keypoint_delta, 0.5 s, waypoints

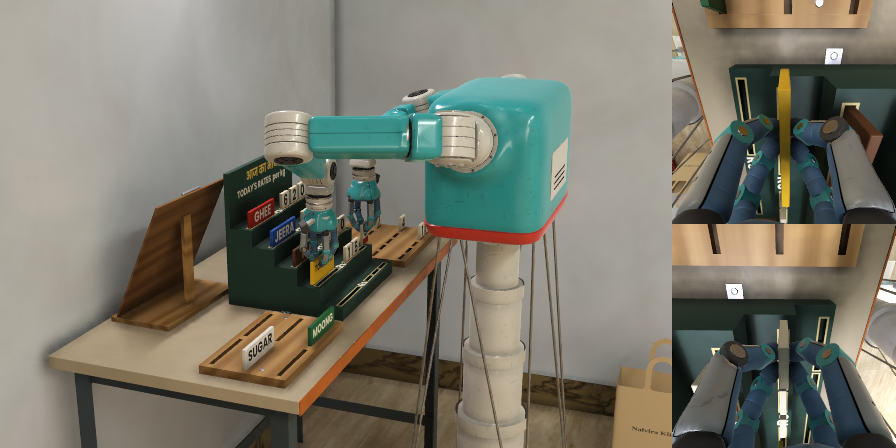R 66 714 2339, 0 100 0, 40 0 -92, 9, tips 0 -11 122, 11 0 122, 0 11 122, -11 0 122. L -43 714 2072, 0 100 0, -92 0 -39, 8, tips 0 12 122, 10 0 123, 0 -10 122, -13 0 122. Base. Camera 1618, 0 29 96, 100 1 0

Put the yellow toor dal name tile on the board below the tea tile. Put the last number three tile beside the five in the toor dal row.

R494502484502501491495501508t500514492i477500485m500479487r522500485 L510504522507499504492499497t500485491i478501486m500521485r521501487 B500500500
